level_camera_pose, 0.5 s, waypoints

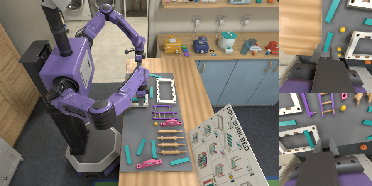R 0 801 692, 1 100 0, 1 0 -100, 27. L -12 832 1067, 0 100 0, -12 0 -99, 32. Base. Camera 926, -1 72 69, 100 1 0
R500700423501600500501500400027 L497708517500600500488500401032 B500500500

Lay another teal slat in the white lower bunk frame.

R507690390500600500501500400027 L495719514500600500484500401032
